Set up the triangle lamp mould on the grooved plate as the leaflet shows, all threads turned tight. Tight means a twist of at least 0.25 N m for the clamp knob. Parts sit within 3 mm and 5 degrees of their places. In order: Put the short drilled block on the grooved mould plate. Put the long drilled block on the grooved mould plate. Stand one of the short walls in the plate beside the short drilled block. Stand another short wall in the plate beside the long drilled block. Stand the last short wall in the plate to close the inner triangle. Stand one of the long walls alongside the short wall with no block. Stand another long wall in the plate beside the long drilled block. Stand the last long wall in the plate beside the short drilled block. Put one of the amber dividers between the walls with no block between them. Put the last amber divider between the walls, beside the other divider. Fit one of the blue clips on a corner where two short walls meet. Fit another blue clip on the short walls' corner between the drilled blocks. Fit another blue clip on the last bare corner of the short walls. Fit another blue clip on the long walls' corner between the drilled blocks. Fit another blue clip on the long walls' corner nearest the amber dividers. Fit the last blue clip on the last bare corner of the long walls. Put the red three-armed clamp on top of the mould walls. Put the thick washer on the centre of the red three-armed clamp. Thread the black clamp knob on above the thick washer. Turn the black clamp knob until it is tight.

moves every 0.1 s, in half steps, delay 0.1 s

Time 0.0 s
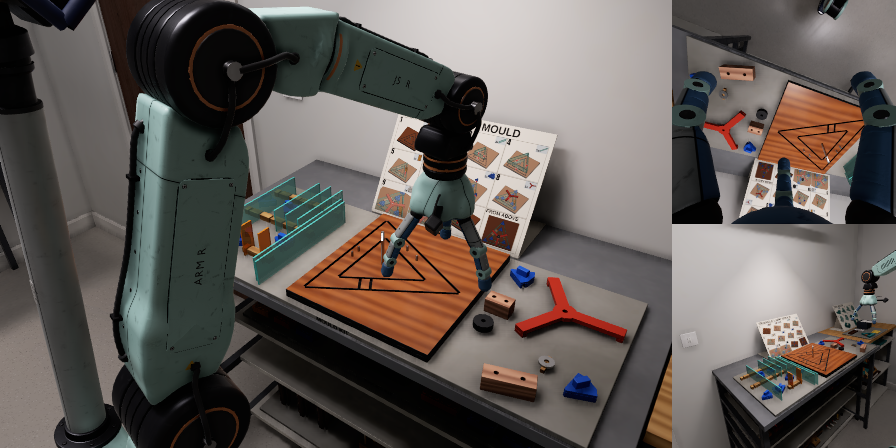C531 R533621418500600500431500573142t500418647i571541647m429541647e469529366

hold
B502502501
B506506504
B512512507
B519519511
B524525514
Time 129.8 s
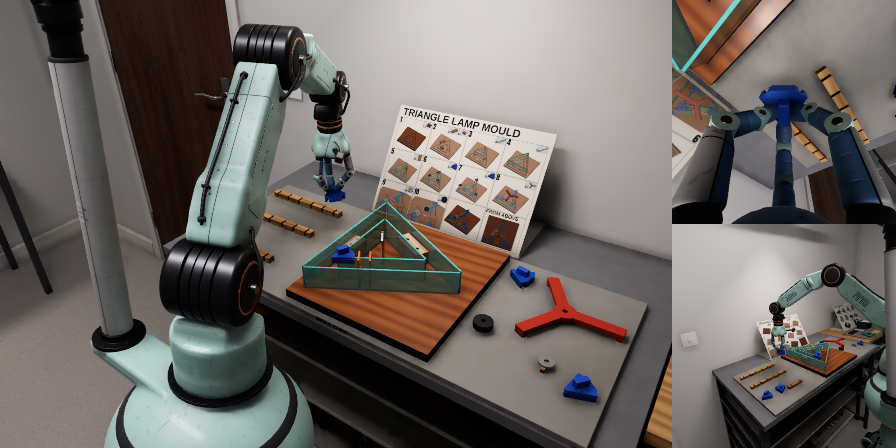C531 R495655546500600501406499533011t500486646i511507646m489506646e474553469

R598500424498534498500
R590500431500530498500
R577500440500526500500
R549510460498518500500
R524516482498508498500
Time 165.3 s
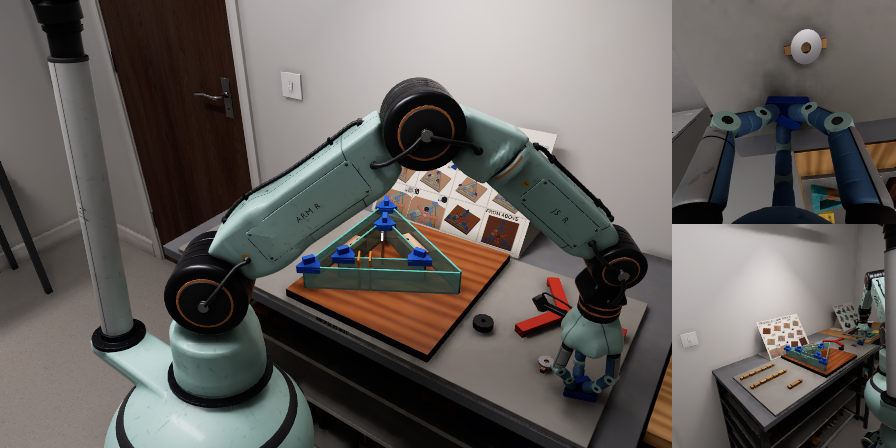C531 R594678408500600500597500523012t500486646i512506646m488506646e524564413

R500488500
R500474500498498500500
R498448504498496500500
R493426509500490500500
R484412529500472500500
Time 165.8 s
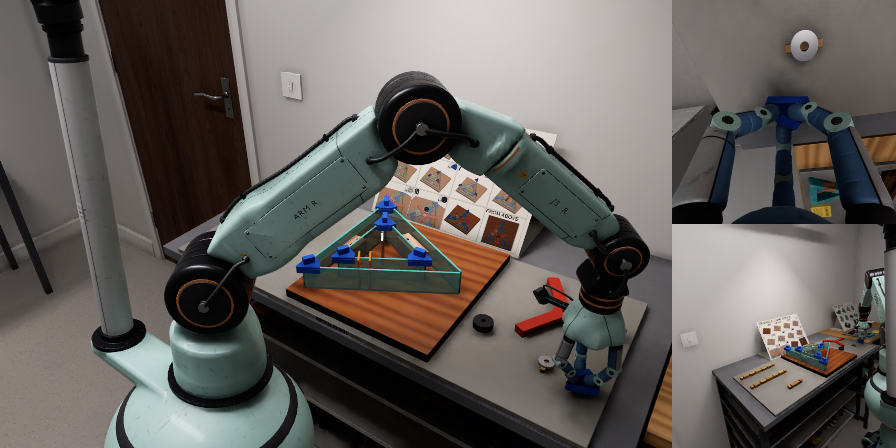C531 R594670409501600499597500525012t500486646i512506646m488507646e520558413

R470414550500452502500
R460442567500436502500
R454472575500426502500
R454492579500420502500
R452498578502420502500
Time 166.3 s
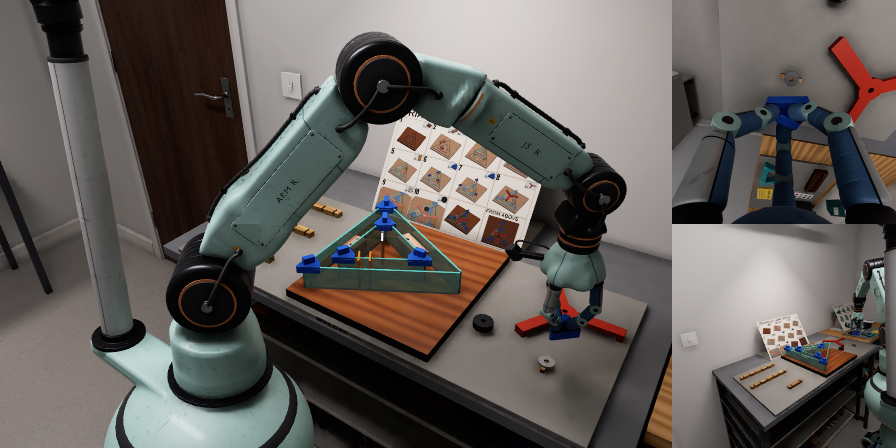C531 R584654424501600499570500571012t500486646i512506646m488507646e508548421

R452500578502422500500
R454500579500422500500
R454500579500422502500
R454500579502422502500
R452500578502422500500
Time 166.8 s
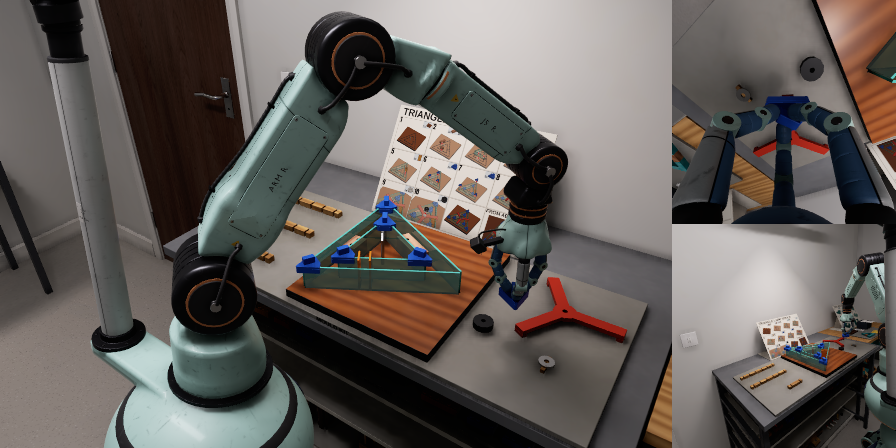C531 R571654446500600500504500600012t500486646i512506646m488507646e500544429

R452500578500422500500
R454500579500422500500
R456500577502422502500
R458500567502432502500
R465502555502444500500
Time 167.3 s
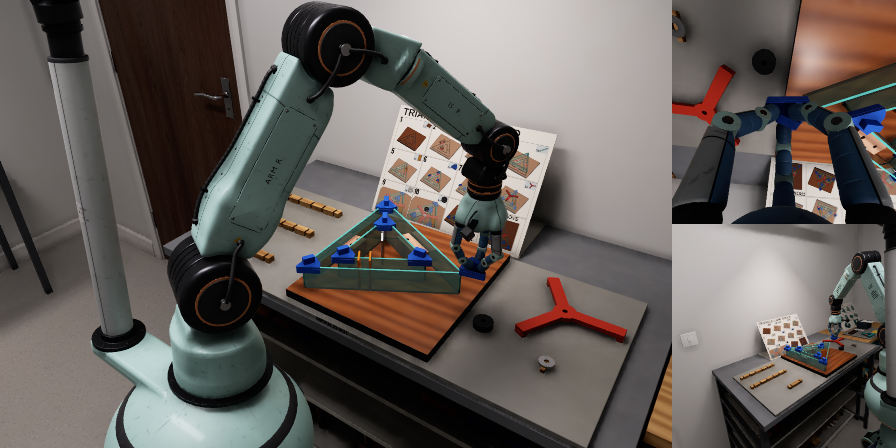C531 R559654467500600500436500577012t500486646i512506646m488507646e493542436

R477510536500462500500
R488516519500482500500i492497497
R495512508502494500500
hold
R500500498
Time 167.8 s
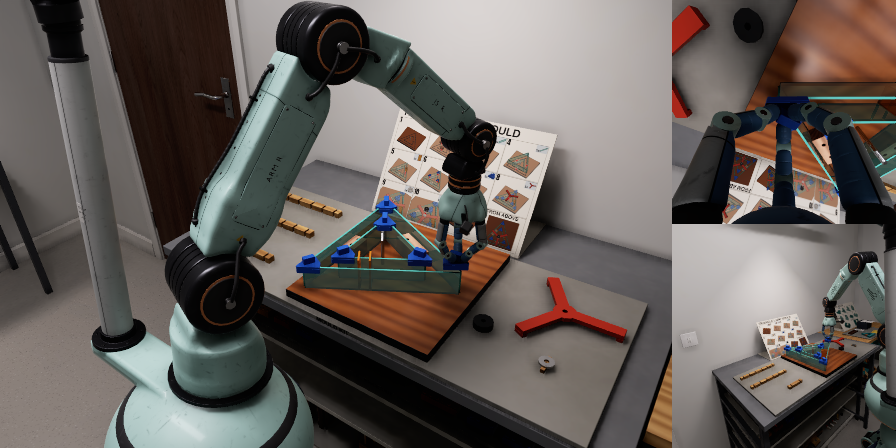C531 R554657474500600500420500560012t500486646i512507647m488507646e493543438

hold
hold
hold
R502506500500500504500t500504498i494497496m506497497
R502514502499498508500t500503499i494498497m505498498
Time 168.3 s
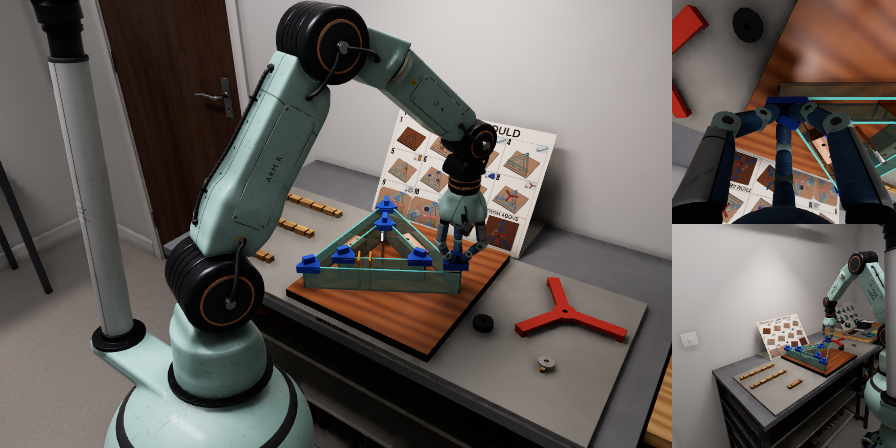C531 R554657473499600501420499560012t500486646i512507647m488507646e494543438

R502518502i495498497
R500520500t500502499i495498498m504499498
R498520498i496498498
R500516500
R500510500i496499498
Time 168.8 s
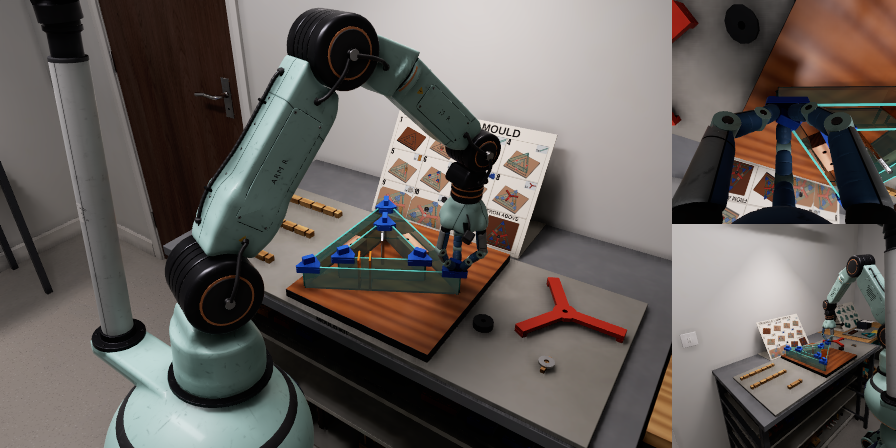C531 R554662474497600500419497559012t500486646i512507647m487507646e497546440

R500504500m504499499
Rt500501500
hold
Ri497499499m503499499
Rt500501500i499500500m501500500
Rt500499500i501501500m499501500
Rt500497500i503502500m497502500
Rt500495500i504502500m496503500
hold
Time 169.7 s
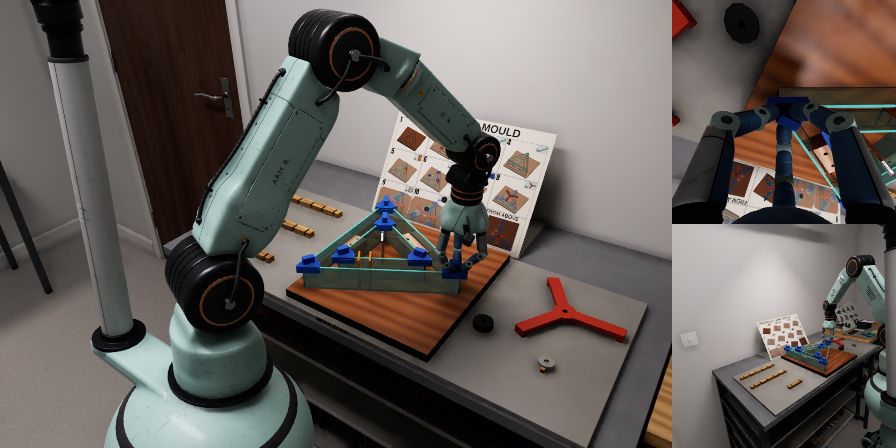C531 R554663474497600500419497559017t500484646i514509647m485508647e497546440

Rt500496500m497502500
Rt500497500m497501500
Ri501501500
hold
Rt500499500m500501500
Rm501500500
hold
R500498500
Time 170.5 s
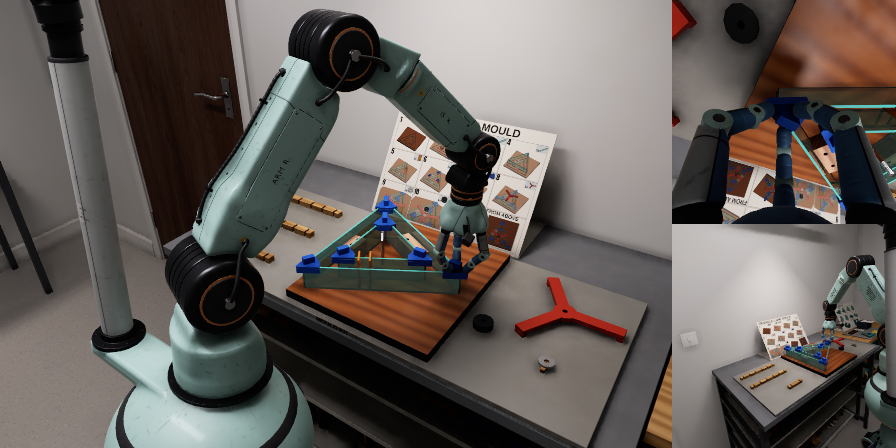C531 R554663474497600500419497559024t500480646i517510647m483510646e497546440

R500488500t500501500
R502476500498502500500t500494500i506503500m494503500
R512466497498508500500t500486501i513507500m486508500
R527462490500516500500t500486501i513507500m487507500
R556476480500532500500
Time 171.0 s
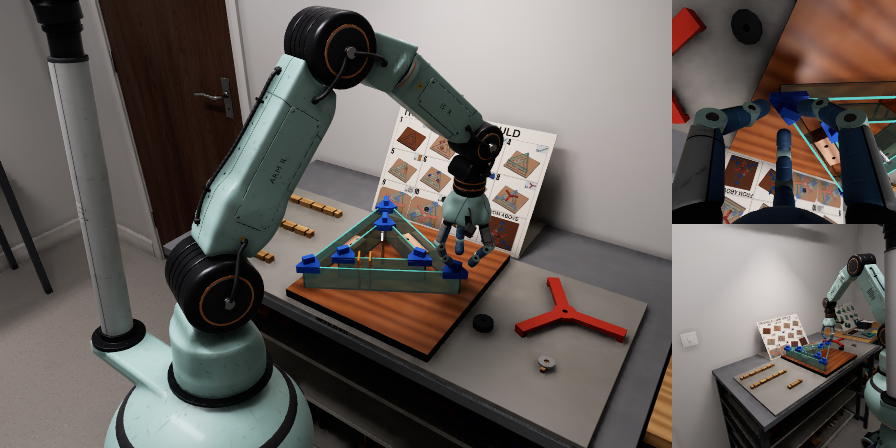C531 R557656473497600500423498564046t500468647i526515647m473516646e496544438

R583492471498548498500
R603502464498560498500
R614502461498566498500
R616502459498568498500
R616508459498568496500
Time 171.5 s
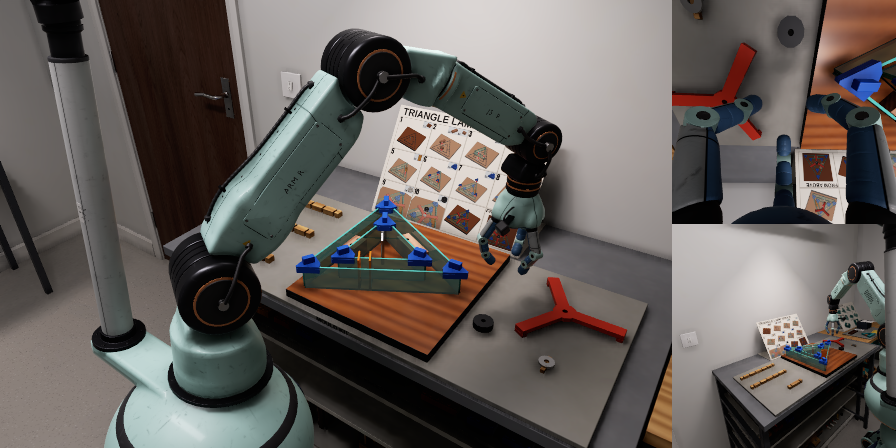C531 R584655463498600500468499595055t500465647i531518647m469517646e511556436

R607530465500562496500
R593554469500554496500
R564572477500538496500
R537578487500522496500
R514562495500510498500
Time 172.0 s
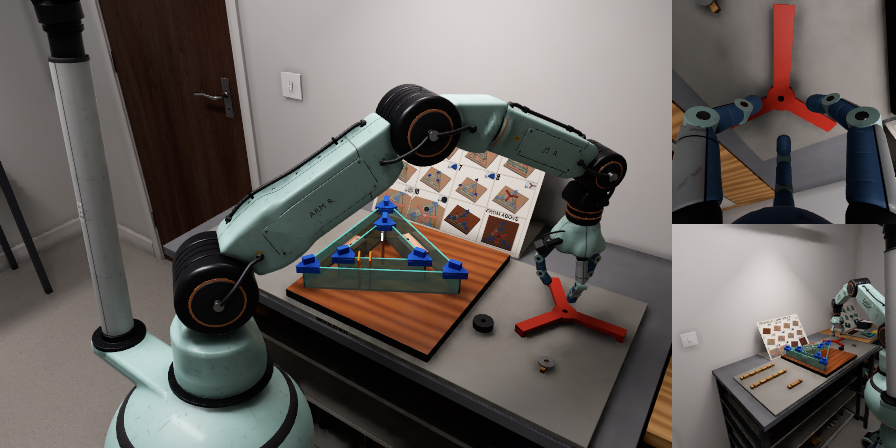C531 R605669456500600500511500599055t500465647i531518647m469517646e527575434

R504540500
R500518502
hold
hold
hold
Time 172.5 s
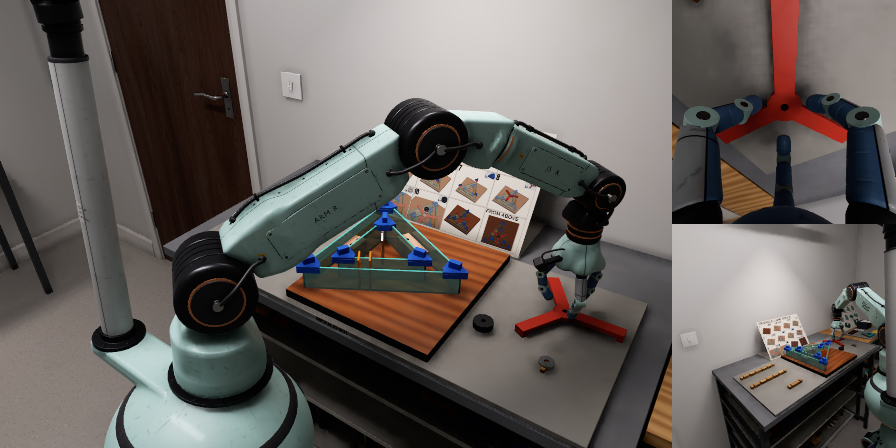C531 R606675456500600500512500599055t500465647i531518647m469517646e528578435

R500512500
R500526500
R500534500
R502530500500500498500
R500518500
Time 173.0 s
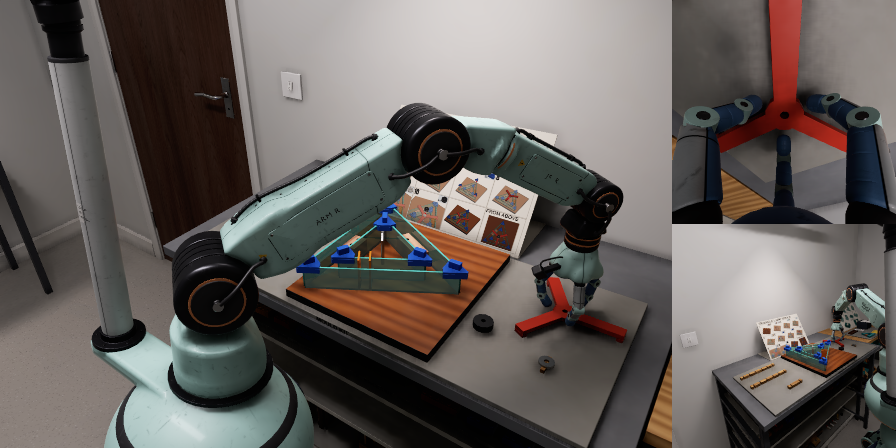C531 R606681456500600500512500599055t500465647i531518647m469517646e530581435

R500506500
hold
Rt500506500i495497500m504498500
hold
Rt500506500m504498500
Rt500506500i495497500m504498500
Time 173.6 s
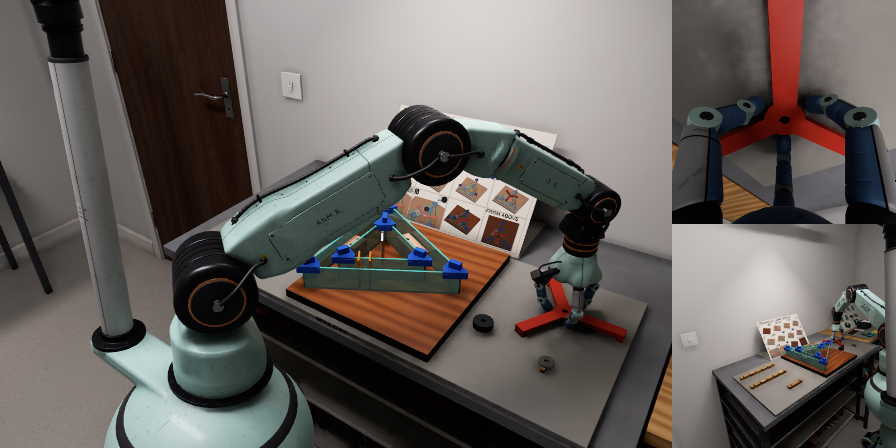C531 R606682456501600500512500599046t500470647i527515647m472516646e530581435

Rt500506500i495497500m504498500
Rt500501499i499500499m504498500
Rt500503499i498499499m501500500
Rt500506498i494496498m504497499
Rt500510497i489493496m508495497
Rt500509497i490494497
hold
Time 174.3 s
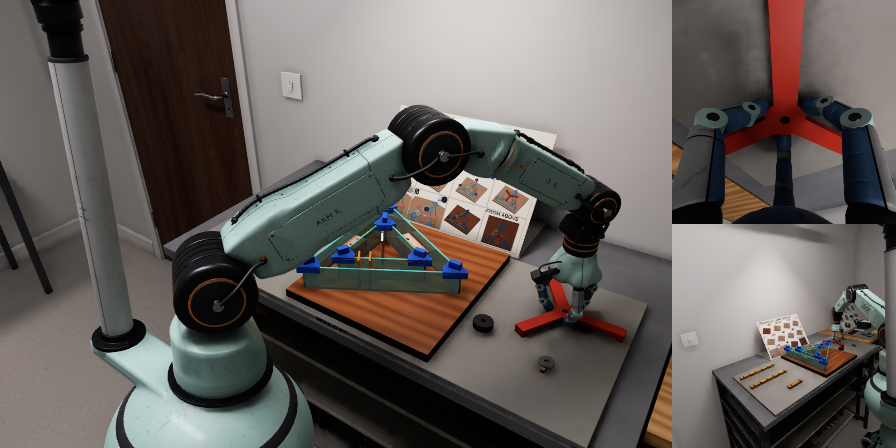C531 R606682456501600500512500599040t500474647i525515647m476514646e530581435

Rm507496497
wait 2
R500486500
R500468502
R500438502
R496412502500502500500i491493496m508495497
R479392508500508500500t500509497i489492496m509495497
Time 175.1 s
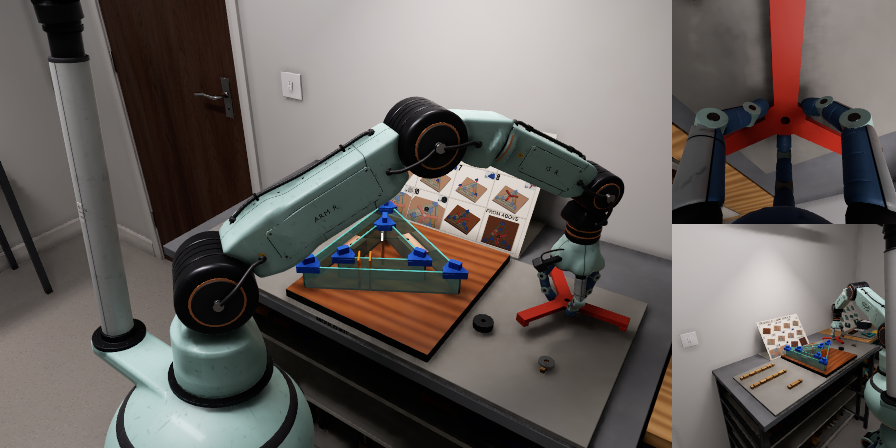C531 R605670456501600500512500599040t500474647i525515647m476514646e527575434

R460390521500514502500t500510497i488492495m510494496
R431410537500522502500i488491495m511494496
R408438547500530502500
R391466555500536500500t500510496
R385488559500540500500i488492495
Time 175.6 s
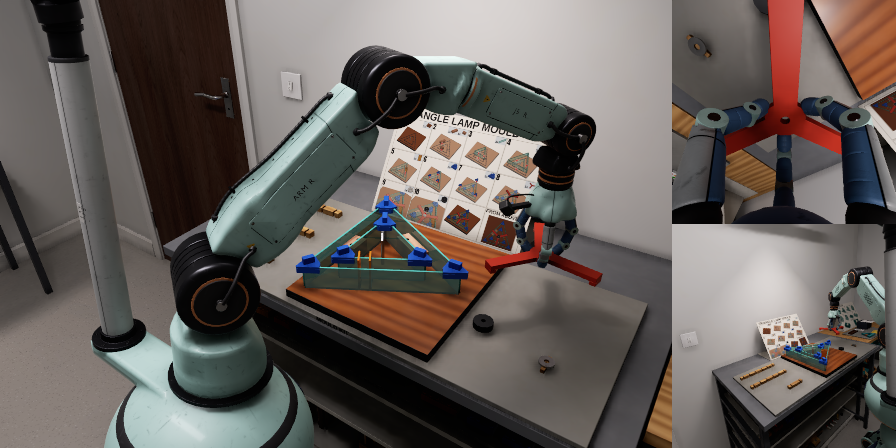C531 R583649468502600500538499592039t500474647i525514647m476514646e510554437

R385498559500540502500
R387498559500538504500
R387500559500538502500
R385500561500540502500
R383498561500540502500
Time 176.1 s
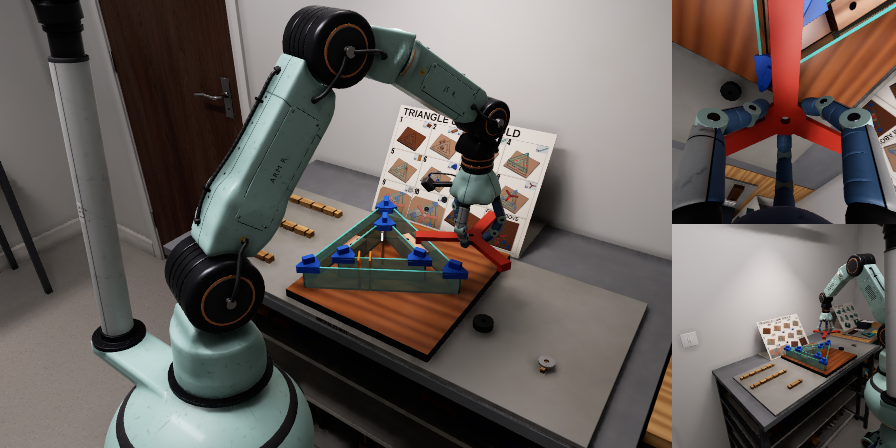C531 R555650482501600500567499575039t500474647i525514647m476514646e491543441

R387498559502538502500
R385498559502538502500
R389500557500538502500
R399506552500536502500
R416512545502530502500
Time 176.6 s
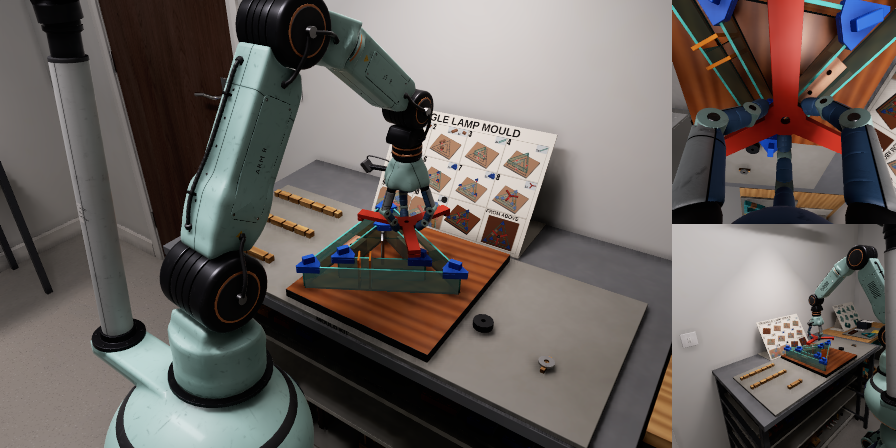C531 R525650498501600499588499547039t500474647i525514647m476514646e478538443

R450520528502518502500
R479524510
R498516502
R500506500500500500500
hold
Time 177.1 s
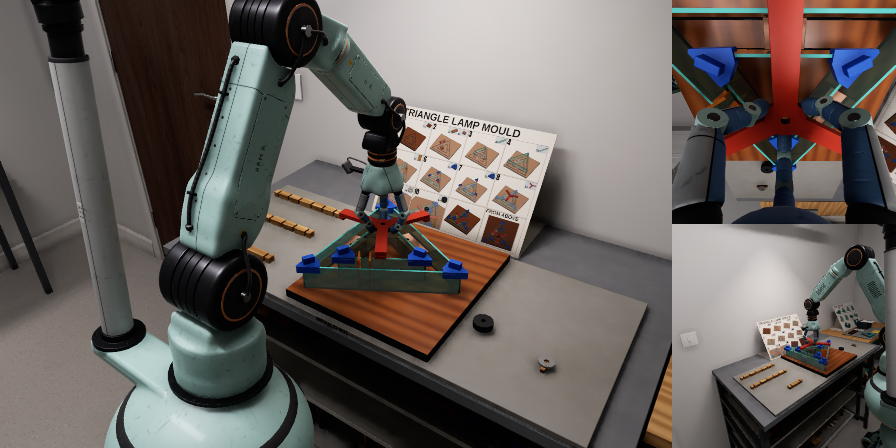C531 R518654501501600500592500539039t500474647i525514647m476514646e477539445

hold
R500506500
R498512498
R498514498
R498516500
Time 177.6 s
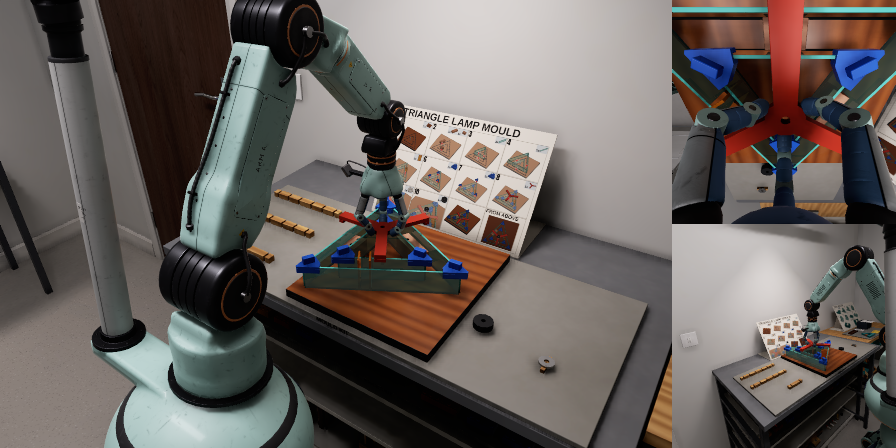C531 R517657501501600500592500539039t500474647i525514647m476514646e477539446

R500520500m510493496
R500522500
R500522500500502500500
R500520500
R500518500
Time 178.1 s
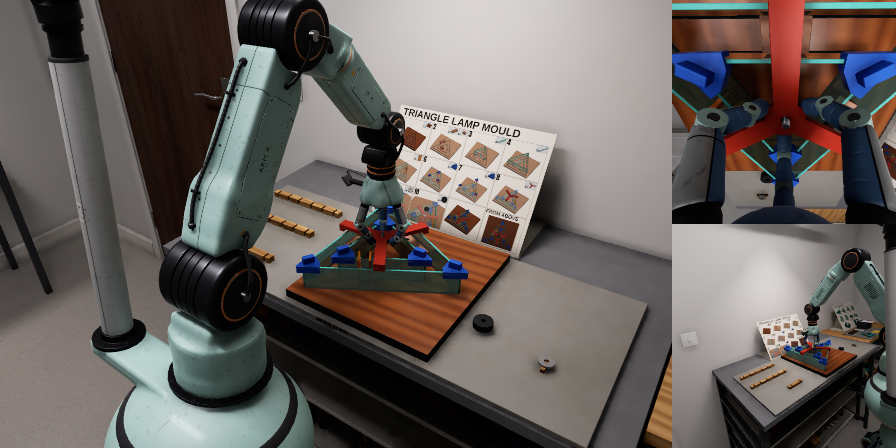C531 R517663501501600500592500539039t500474647i525515647m476514646e479541449

R500514500
R500506500
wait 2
R500500500t500505499i494496498m506496498
Rt500499500i499500500m501500500
Rt500498500i502501500m498501500
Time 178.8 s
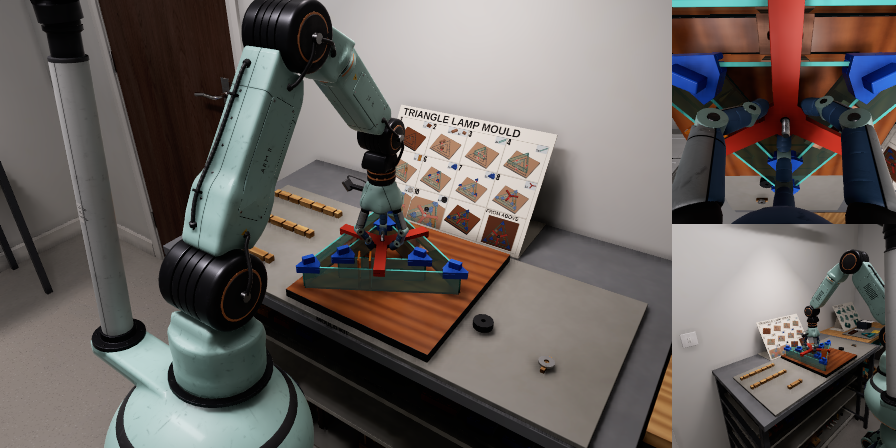C531 R517665501501600500592499539042t500472647i526515647m475515647e480542450

Rt500496500i504502500m496502500
Rt500492500i506503500m494504500
hold
Rt500496500i502501500m498501500
hold
hold
Rt500500499
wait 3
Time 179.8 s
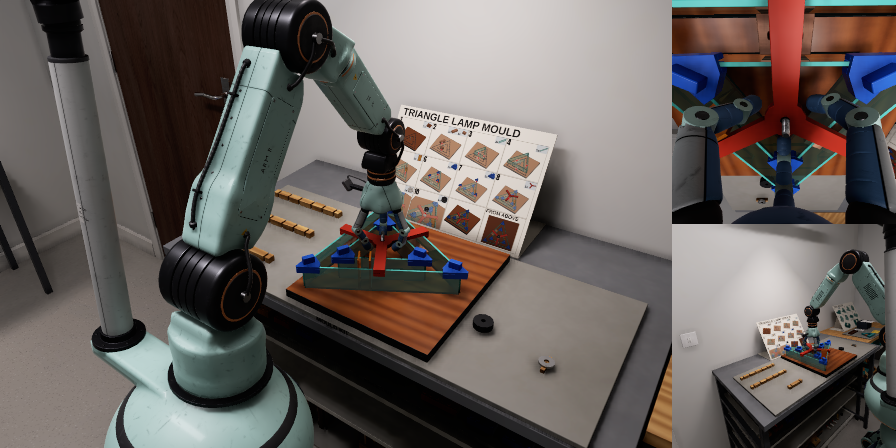C531 R517665501501600500592500539054t500465646i530518647m470517647e480542450

R500484500
R500466500
R500458500
R500462500
R500478500
